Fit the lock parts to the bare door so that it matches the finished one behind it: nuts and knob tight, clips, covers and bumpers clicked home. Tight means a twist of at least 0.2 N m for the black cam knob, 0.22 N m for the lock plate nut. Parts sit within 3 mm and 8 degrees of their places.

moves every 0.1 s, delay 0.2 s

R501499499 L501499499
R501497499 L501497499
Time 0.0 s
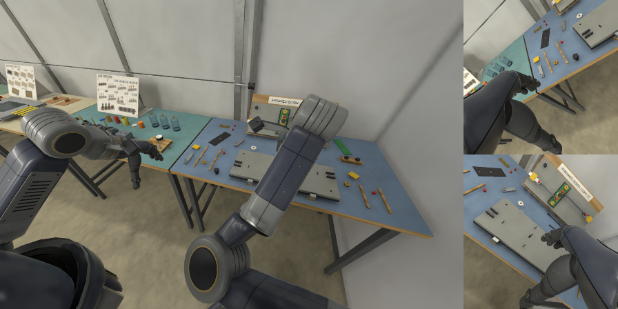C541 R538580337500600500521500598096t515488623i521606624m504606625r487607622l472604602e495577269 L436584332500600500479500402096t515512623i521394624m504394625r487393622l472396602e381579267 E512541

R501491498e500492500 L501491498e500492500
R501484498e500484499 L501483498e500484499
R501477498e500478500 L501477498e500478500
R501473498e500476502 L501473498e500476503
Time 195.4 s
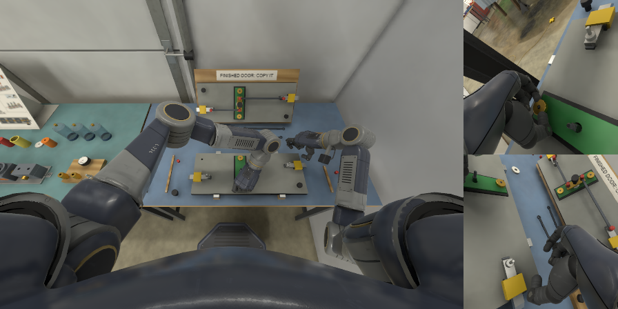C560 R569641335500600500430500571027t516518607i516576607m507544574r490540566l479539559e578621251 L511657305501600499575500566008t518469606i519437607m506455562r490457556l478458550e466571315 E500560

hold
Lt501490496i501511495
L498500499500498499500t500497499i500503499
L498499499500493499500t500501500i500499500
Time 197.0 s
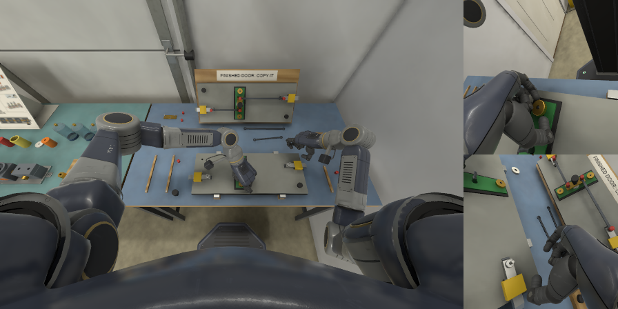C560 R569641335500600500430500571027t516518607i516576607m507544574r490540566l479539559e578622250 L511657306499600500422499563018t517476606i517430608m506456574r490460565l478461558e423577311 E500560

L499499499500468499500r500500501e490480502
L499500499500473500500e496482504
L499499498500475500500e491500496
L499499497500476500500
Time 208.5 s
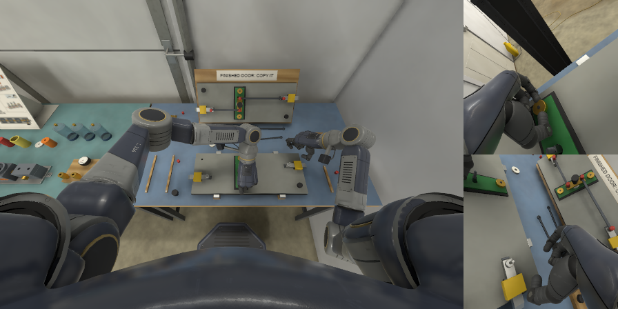C560 R569641335500600500430500571027t516518607i516576607m507544574r490540566l479539559e578621250 L511657305501600499524500597008t518469606i518437607m507455562r490457556l478458551e456576316 E500560

L498499499500519500500
L498499499
hold
L498499499501500500500
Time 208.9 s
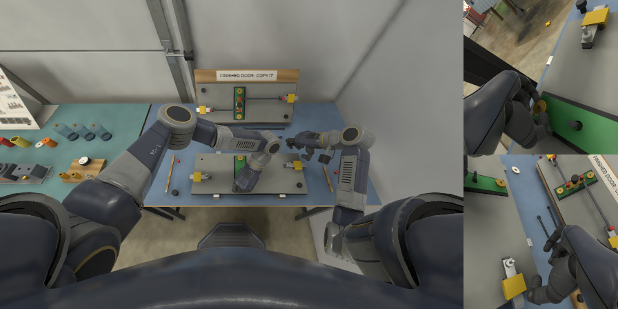C560 R569641335500600500430500571027t516518607i516576607m507544574r490540566l479539559e578622251 L510658305500600499566501575008t519469606i518437608m507455562r490457556l478458551e464574315 E500560

hold
hold
Lt500493497i501508496
L498499499500498500500t500499500i500501500
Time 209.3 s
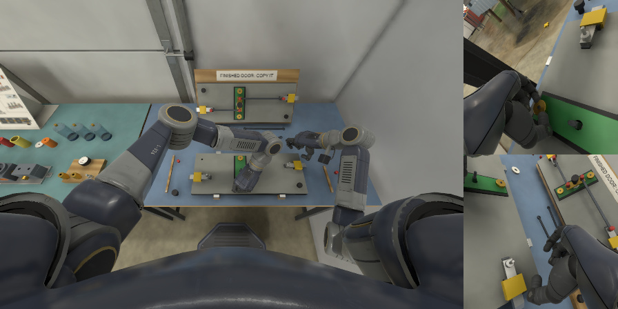C560 R569641335500600500430500571027t516518607i516576607m507544574r490540566l479539559e578622251 L511658305500600499566500575008t519470606i518437608m507455562r490457556l478458551e464574315 E500560

L498499499500493500500t500502500i500499500
L498499499500486500500t500503501i500498500e491500502
L499499499500475499500t500504499i500497499
L499499500501465499500t499505499i499494499m500501503r500501502l500501501
L499500500500458500500t499505499m500501506r500504503l501503503e464506502
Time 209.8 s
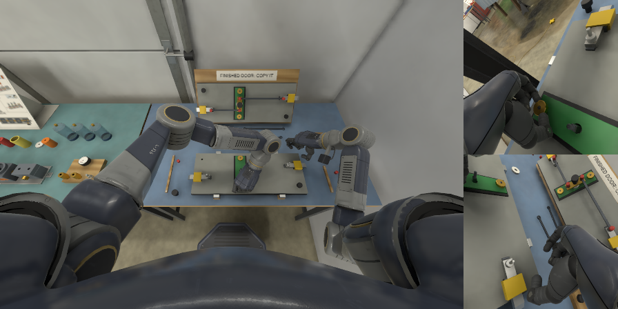C560 R569641335500600500430500571027t516518607i516576607m507544574r490540566l479539559e578622251 L510657305499600499555501584012t518472607i518435608m507455562r490457556l478458551e460574316 E500560

L499500500500453500500t499502500r500501505l501503504
L499500500500452500500m500500506r500501504l501502506
L500499500500452499500m500500506r500498505e450507493
L499499499501452499500r500501505
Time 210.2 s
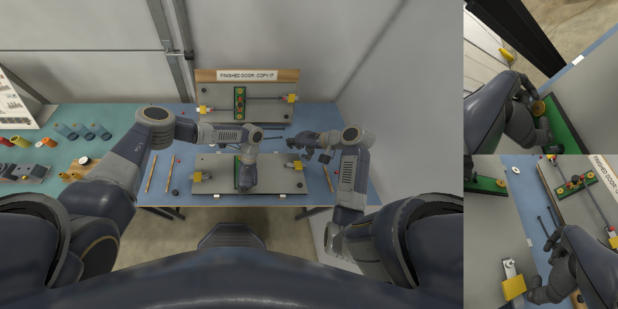C560 R569641335500600500430500571027t516518607i516576607m507544574r490540566l479539559e578621250 L511657306499600500492500600019t517477606i517430607m507456568r490459560l479461554e442578315 E500560

L498499500501452500500m500500503r500501504l500500502e453502487
L499499500500453499500l500500502e459498487
L499499499500455499500
L499500499500460500500r500500501e477488495
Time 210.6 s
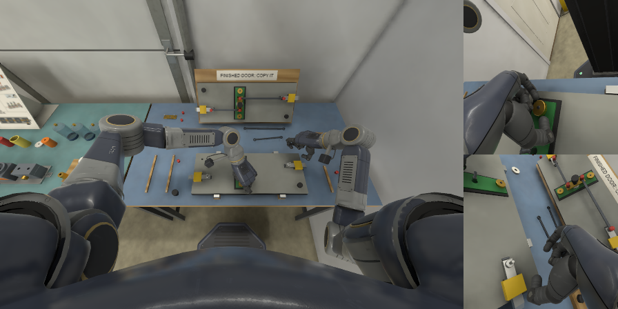C560 R569641335500600500430500571027t516518607i516576607m507544574r490540566l479539559e578622250 L511657306500600500427499568018t517476606i517429607m507457573r490460565l479461558e422579311 E500560

L499500500500466500500
L499500499500470499500e490492498
L499500498500472499500e487511489
L500500498500476500500
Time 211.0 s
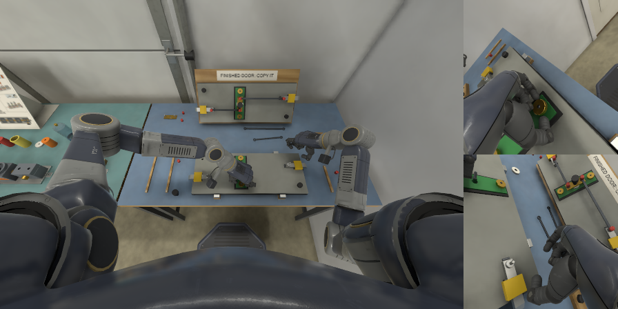C560 R569641335500600500430500571027t516518607i516576607m507544574r490540566l479539559e578622251 L510657307499600500402499518018t517476606i517429607m507457574r490460566l478461559e414574309 E500560

L500499499500486500500
hold
hold
hold
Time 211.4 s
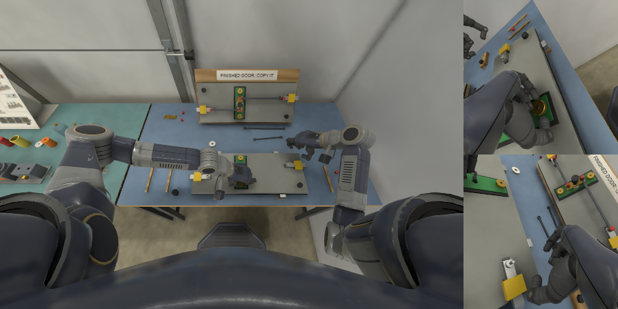C560 R569640335500600500430500571027t516518607i516576607m507544574r490540566l479539559e579621251 L510657306500600500401500490018t517476606i517429607m507457574r490460566l478461559e411580304 E500560

hold
Lt500495500i500504500
hold
L499500500500501500500i500504500
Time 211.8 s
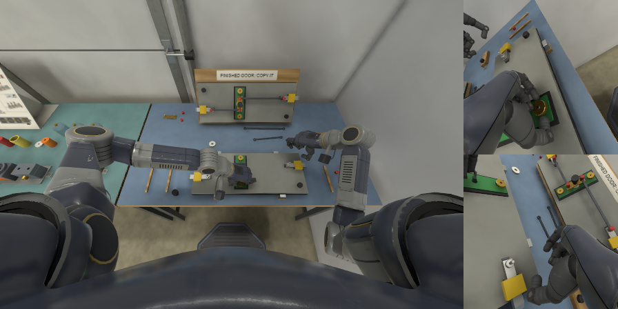C560 R569641335500600500430500571027t516518607i516576607m507544574r490540566l479539559e578621251 L510657306500600500401500490018t517476606i517429607m507457574r490460566l478461559e411580304 E500560

Li500504500
L500499499t500499500i500504500
Lt500499500i500499500
Lt500497500i500499500
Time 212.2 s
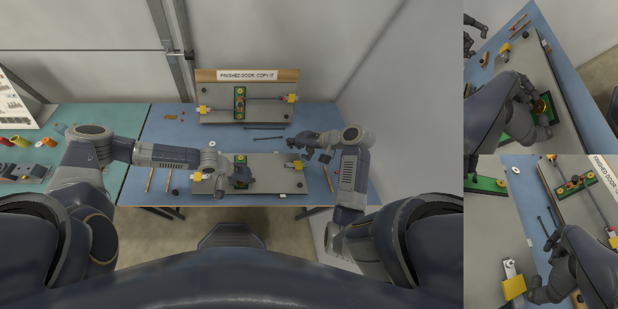C560 R569641335500600500430500571027t516518607i516576607m507544574r490540566l479539559e579621251 L510657307500600500400500491011t517471606i517434607m507457574r490460566l478461559e411580305 E500560

L499500499501502500500t501493497i502509496m500500499r500500499l501500499
L500500499500507500500t502484492i504518491m500500497r500500497l501500497
L500500499500512500500t503478487i505523486
L500500499500518500500m500500497r500500497e509486510
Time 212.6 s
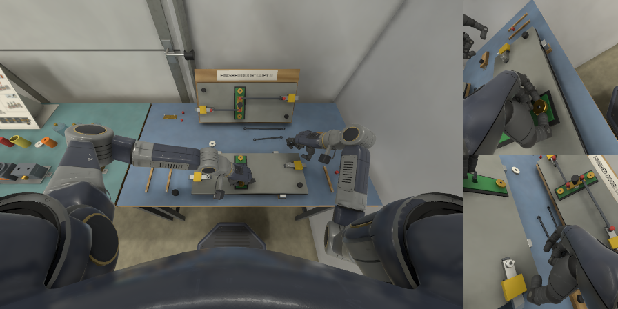C560 R569641335500600500430500571027t516518607i516576607m507544574r490540566l479539559e579621251 L510657307500600500400500493008t517469606i518435607m507457573r490460566l479461559e412577307 E500560

L500499498500523500500t503477488i502522487m500500497r500500497l501500497
L500499499500526500500i504522488m500500497
L500499498500533500500t502478488m500500497r500500497
L500499498500540499500m500500497r500500497l500500498
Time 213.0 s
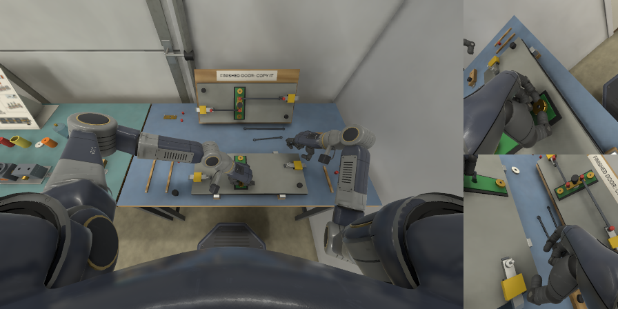C560 R569641335500600500430500571027t516518607i516576607m507544574r490540566l479539559e578622251 L510658307499600500403499523007t518468605i518437607m507456569r490460562l479461555e416575310 E500560

L500500498500547499500
L500500498500552500500i505523486m500500497r500499497l500499498e545502514
L500500497500555500500
L499500497500556500500e557493512
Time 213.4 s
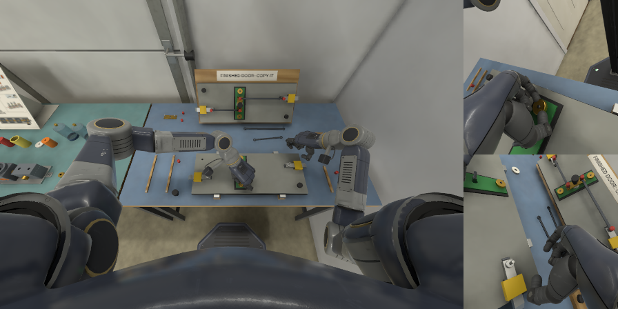C560 R569641335500600500430500571027t516518607i516576607m507544574r490540566l479539559e578622250 L511658306501600500435500576006t518468606i518436607m507456566r490460559l479461553e429580312 E500560

L499500497500555500500m500499498r499499499l500499499
L498500498501556501500e556489503
L498499498501556500500
L498499498501550500500m500499500r500498499l500499499e542489497
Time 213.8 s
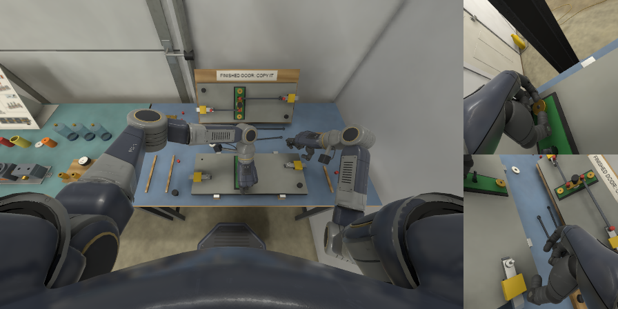C560 R569641335500600500430500571027t516518607i516576607m507544574r490540566l479539559e578622250 L511658306501600499514501599007t518468606i518437607m507456563r490459557l479459552e453576316 E500560

L498499498500529501500
L498499499500510501500
hold
hold
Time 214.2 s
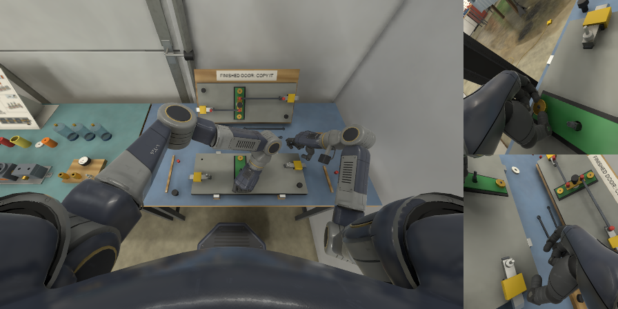C560 R569641335500600500430500571027t516518607i516576607m507544574r490540566l479539559e578622251 L511658305500600499566501575008t518469606i518437607m507455563r490457556l478458551e465574315 E500560

hold
Lt502478489i505521487
Lt501489495i502511495
L498499499501498499500t500501500i500501500
L498499499501493499500t500502500i500499500
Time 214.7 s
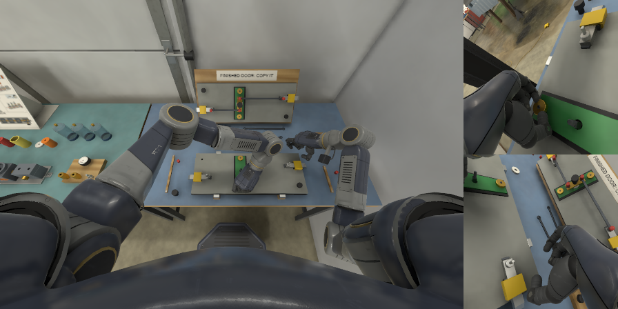C560 R569641335500600500430500571027t516518607i516576607m507544574r490540566l479539559e578622250 L511658305499600499566501575008t518469606i518437607m507455563r490457556l478458550e465574315 E500560

L499498499500487500500t500503501i500497500
L499499499500476500500t500503499i500497499
L499500500500465500500t500505500i499495499m500501503r500501502l500501502e472505503
L499500500500458499500t499506500i499496500m500502507r500501504l500501503
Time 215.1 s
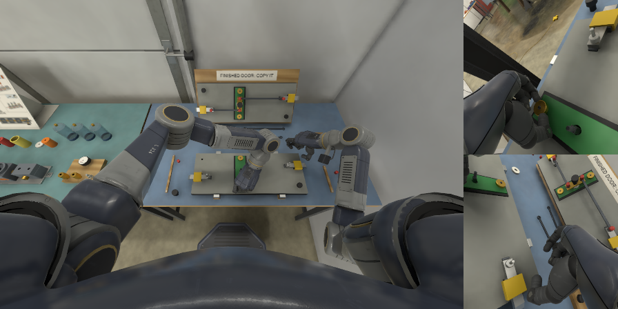C560 R569641335500600500430500571027t516518607i516576607m507544574r490540566l479539559e578622251 L511657305500600500549500587013t518472607i518434608m507455563r490457556l478458550e460575315 E500560

L499499500500454499500t499503500m500502507l501502506e456508500
L499499500500452500500m500501507r500501506l500501504
L499499500500452500500m500500505r500500504e451508492
L499499500500452499500r500500503l500500502e451505489
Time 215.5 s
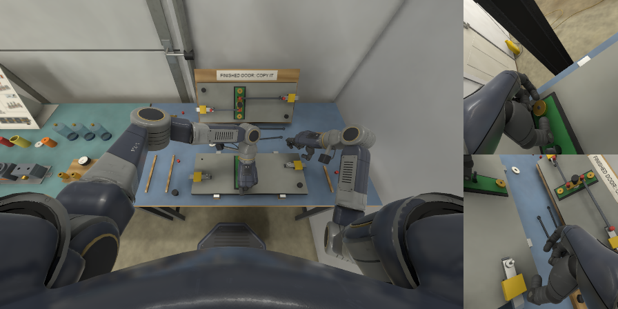C560 R569641335500600500430500571027t516518607i516576607m507544574r490540566l479539559e578621251 L511657306500600500482500598018t517477607i517430608m507457570r490458561l479460556e442578315 E500560

L498500500501452499500r500500502
L498500499500453500500r500500502e458499487
L499499499500455500500l500500502
L499499500500460500500r500501501e477486496
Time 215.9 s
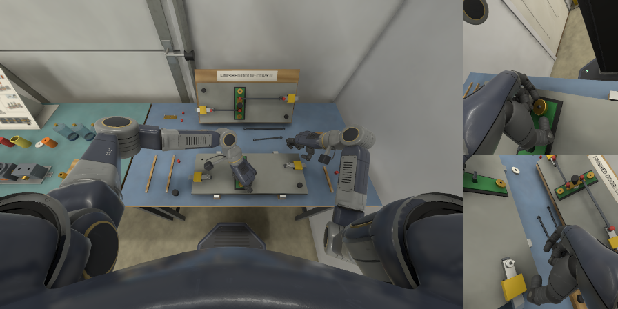C560 R569641335500600500430500571027t516518607i516576607m507544574r490540566l479539559e578622251 L511657306500600500421500561018t517477606i517430608m507457574r490459564l478460557e422579310 E500560

L499499499500466499500r500501501e485487498
L499500498500469500500l501500501e485503491
L499501498500470500500m500500501e482527478
L500500499500477499500
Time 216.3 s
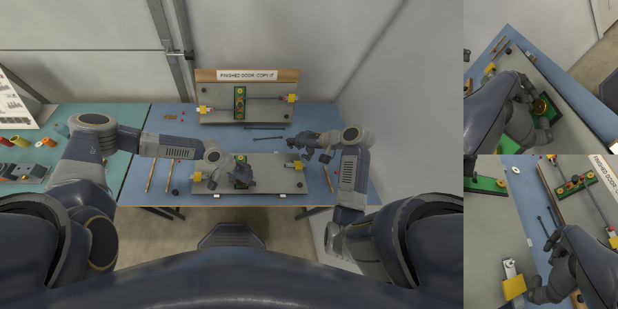C560 R569641335500600500430500571027t516518607i516576607m507544574r490540566l479539559e578621251 L510657306499600500401499511018t517477606i517430608m507457574r490460566l478460559e413576308 E500560

L500499500501489499500
L500499500501497500500
hold
hold
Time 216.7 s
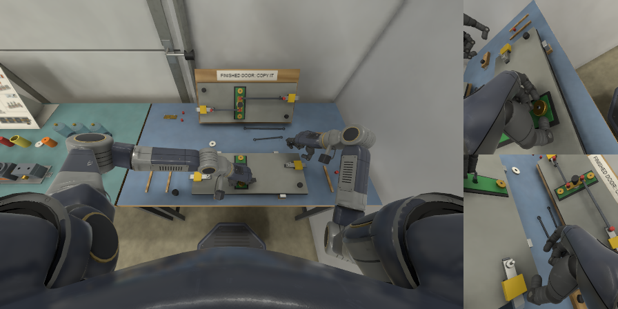C560 R569641335500600500430500571027t516518607i516576607m507544574r490540566l479539559e579621251 L510657307501600500401501490018t517477606i517430608m507457575r490460566l479460559e410584302 E500560

Lt501495500i501505500
L499500499
L499500499500501500500i501505500
Lt500498500i500505500
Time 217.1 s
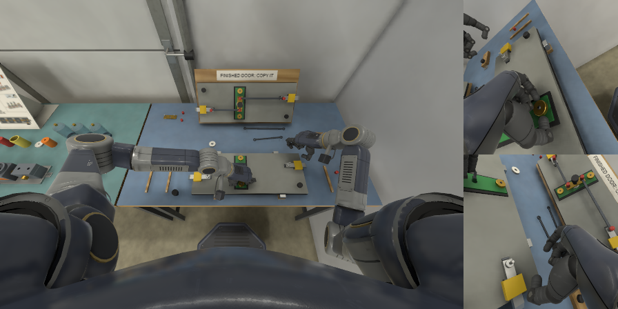C560 R569641335500600500430500571027t516518607i516576607m507544574r490540566l479539559e579621251 L510657306500600500400500490013t517474606i518434608m507457575r490460566l479460559e409584301 E500560

Lt500499500i499500500
Lt500498500i500499500
Lt501494497i502509496m500500498r500500499l500500499
L499500499500502500500t501485492i503518490m500500497r500500497l500500497
L500500499500507500500t502478488i505523485m500500497
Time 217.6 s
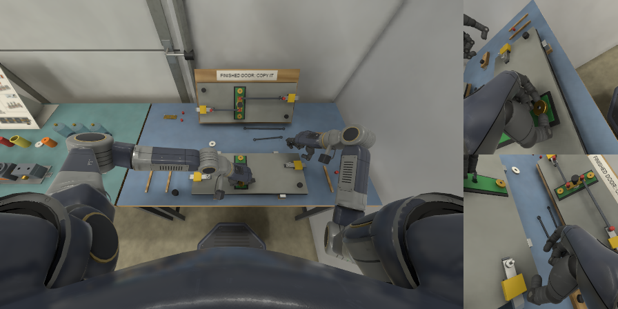C560 R569641335500600500430500571027t516518607i516576607m507544574r490540566l479539559e578621251 L510657307500600500400500491011t517471607i517434608m507457575r490460566l479460559e410584302 E500560

L499499499500512500500i505522486m500500497r500500497
L499499499500520500500t502478489i505523487m500500497r500500497l501499498
L499499499500527500500t502478488m500500497l501499498
L500499499500530500500m500500497r500500497l501499498
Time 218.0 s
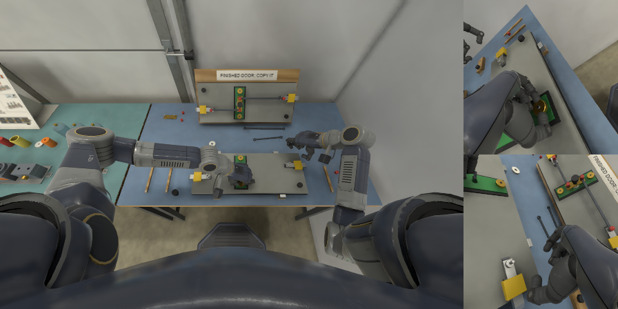C560 R569641335500600500430500571027t516518607i516576607m507544574r490540566l479539559e578621251 L510658306500600500400500505007t518469605i518437607m507457571r490460562l479460557e413577307 E500560

L500499498500529499500i505523486m500500497r500500497l500500498
L500499498500530499500
L500500498500533500500i505523485m500500497r500499497l500500498
L500500498500536500500e531502511
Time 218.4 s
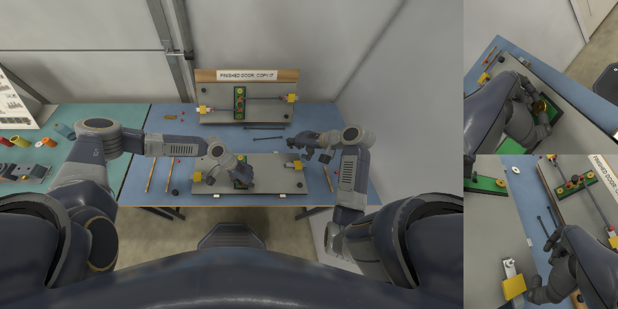C560 R569641335500600500430500571027t516518607i516576607m507544574r490540566l479539559e578621251 L511657306500600500411500546007t518469606i518437608m507457567r490460559l479459554e419580309 E500560

L500500499500538500500
L500499499500529500500m500499498r499499499l500499499
L499499499500513500500
hold
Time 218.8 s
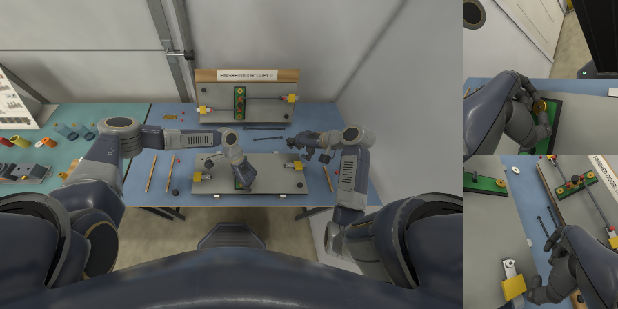C560 R569641335500600500430500571027t516518607i516576607m507544574r490540566l479539559e578621251 L511657306500600499448501585007t519469606i518437608m507457564r490459557l479459552e431581313 E500560

Lm500499499r500498499l500500499
hold
L499499499501509500500
L500499498501522500500e524494506
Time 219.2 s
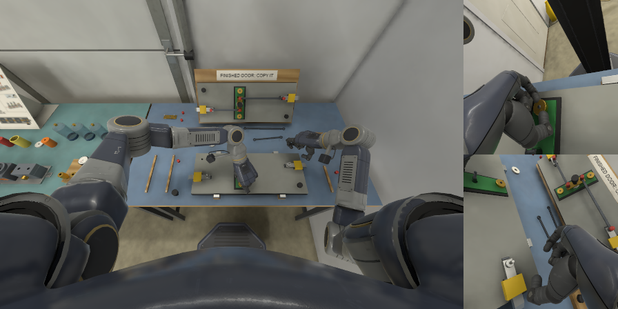C560 R569641335500600500430500571027t516518607i516576607m507544574r490540566l479539559e578621251 L511657306500600499453501588008t520469606i518437608m507455563r490457556l478458551e432581313 E500560

L500499498500530500500
L500500498500532500500
L500499498500524500500
L499499499500511500500e512496502
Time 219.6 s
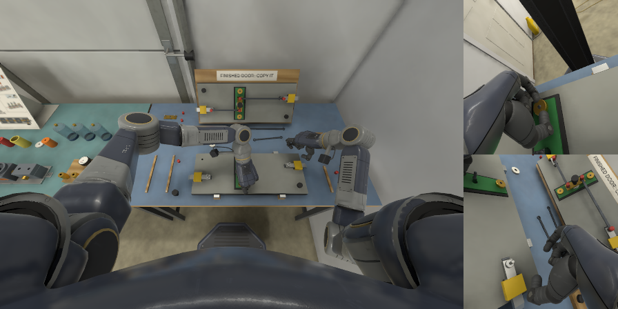C560 R569641335500600500430500571027t516518607i516576607m507544574r490540566l479539559e578622250 L511658306500600499484501599008t521469606i518437608m507455562r490457556l478459551e444579315 E500560

hold
hold
L499499499500503500500
L499499499500514500500
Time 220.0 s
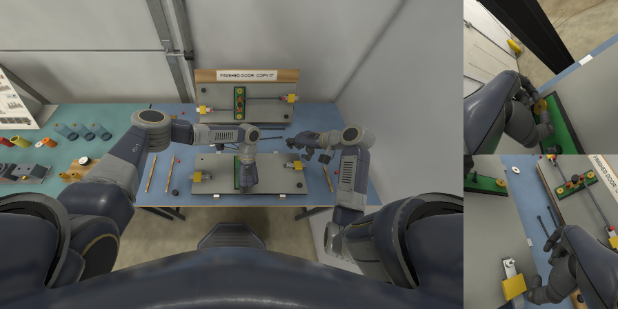C560 R569641335500600500430500571027t516518607i516576607m507544574r490540566l479539559e578621251 L511658306501600499499501600008t522469606i518437608m507455562r490457556l478459551e447578316 E500560

L499499498501526500500t496478487
L499499498501532500500e530493500
L498499498500531500500
L498499498500519500500
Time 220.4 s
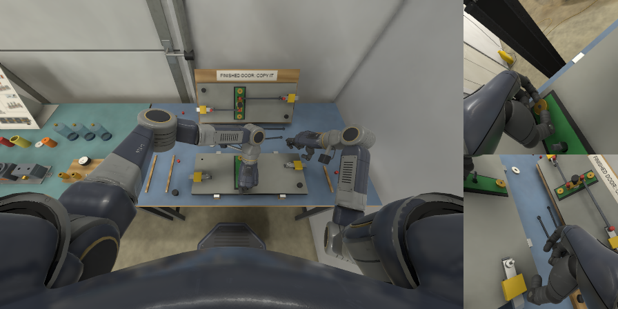C560 R569641335500600500430500571027t516518607i516576607m507544574r490540566l479539559e578621251 L512658305501600500525500597008t523469606i518437608m507455562r490457556l478459551e456577316 E500560

hold
hold
L498500500500494500500t495483492i504519489
L497500501500488501500t498494497i501507497e491500501
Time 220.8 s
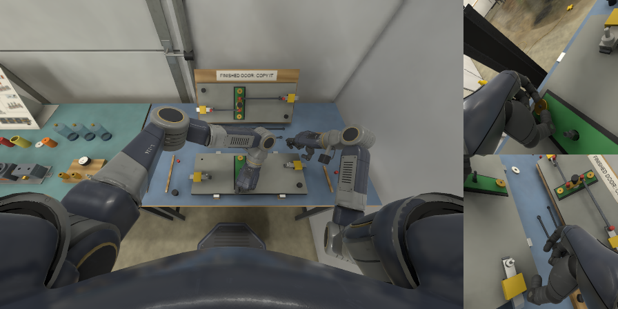C560 R569641335500600500430500571027t516518607i516576607m507544574r490540566l479539559e578622251 L511658305501600499546500589008t524469606i518437608m507455562r490457556l478459551e459576315 E500560

L497499500500491500500t500501500i500499500
L497499500501497500500t501502500i500498500
L497498500t501504501i500497500
L498495500t500504500i500497499
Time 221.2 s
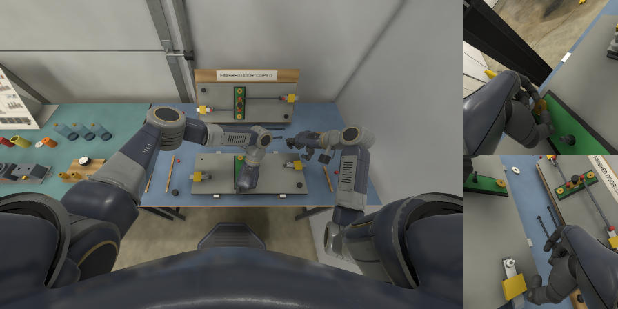C560 R569641335500600500430500571027t516518607i516576607m507544574r490540566l479539559e578621251 L511657306500600499534501594010t523470607i517435608m507455562r490457556l478459551e456576316 E500560

L499489499t497507500i499493499m500501505r500502504l500501504
L500486498t495505500m500502507r500501503l500501503
L500490498t495503500i500496500m500502508r500502507l501502506
L499496499t496501500i500499500m500500506r500501504l500500503
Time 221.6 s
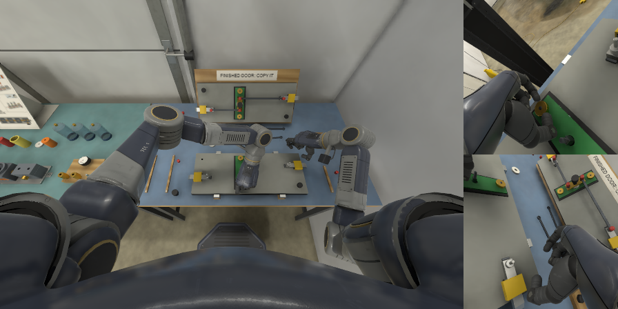C560 R569641335500600500430500571027t516518607i516576607m507544574r490540566l479539559e578621251 L511654306500600500534500594018t522476607i517430608m507456565r490458558l478459553e455574316 E500560

Li500501500m500500505r500500504l500500503
Lr500500502l500500502
R497500499 L499498499500499500500t499501500i500499500r500500502
R489501502500499500500 L496490499500497500500i500499500r500500502
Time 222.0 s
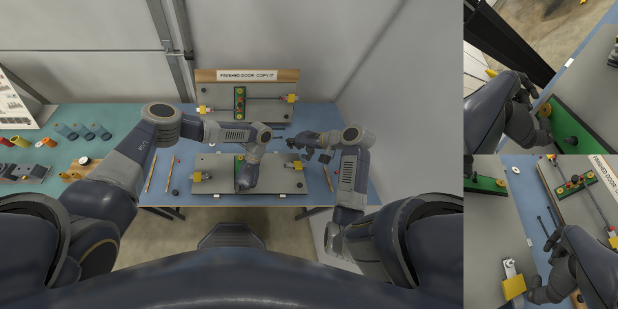C560 R569641335500600500430500571027t516518607i516576607m507544574r490540566l479539559e578621251 L511652306500600500534500594021t517478607i517428608m507457573r490459563l478460557e455574317 E500560

R480502505500498501500e503498505 L491483500500494499500r500500502l501500501e483490504
R473503507499498501500 L479484503500485498500r500501501e462491503
R468504509499498501500 L466488505501476498500r500501501e444495499
R458505512498496501500 L454493507501467497500l500501501e425499489
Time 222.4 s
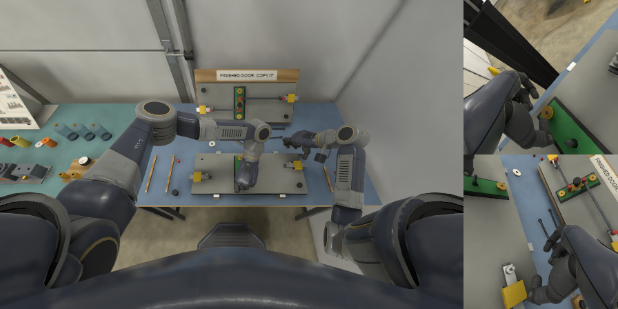C560 R563642337499600499429500570027t516518607i516576607m507544574r490540566l479539559e578621252 L508648306501600500527500596022t517479607i517427608m507457574r490459565l479460559e445571318 E500560

R449506514498496501500 L446496508500461496500e414502475
R444507516498496501500 L443498508499458495500e414503461
R442508516498495502500 L442499508499457495500e421504449
R442508516499495502500 L443499509499457495500e430504439
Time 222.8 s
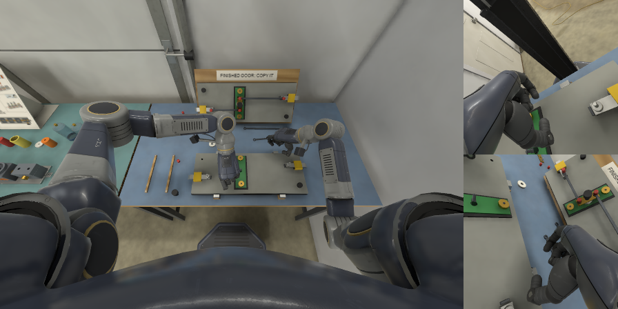C560 R544645343498600496425501566027t516518607i516576607m507544574r490540566l479539559e579619261 L488645310505600502475499597022t517479607i517427608m507457574r490460566l479461560e410571307 E500560

R442508517499496502500 L443500509498458495500e441503432
R442508517498496503500 L443500509498458495500e454504429
R443508517498496503500 L442500509497458495500e466505428
R443508518499496503500 L443499509496458495500e477505430
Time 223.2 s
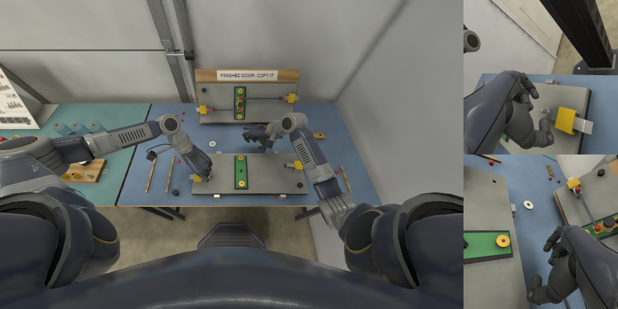C560 R519649351496600491420502560027t516518607i516576607m507544574r490540566l479539559e577615277 L463645314511599505421505561022t517479607i517427608m507457574r490460566l478461560e383572278 E500560

R443508518499496503500 L443500509496458494500e487506435
R445509517499496503500 L443500509496458494500e494505441
R449510516499496503500 L444500509495458494500e499504448
R459512513499497502500 L444500509495458493500e503504456
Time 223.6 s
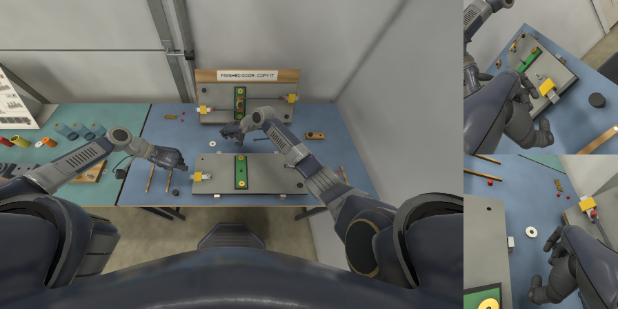C560 R493653358494599487416502555027t516518607i516576607m507544574r490540566l479539559e566607294 L438645319516598508401516500022t517479607i517427608m507457574r490460566l478461560e376575248 E500560

R470513509500498502500 L444500509495458493500e505503462
R483516505 L445499509494458493500e505501471
R493517503 L445499509493459493500e503497479
R499512501500500501500 L444499509492459493500e501494486
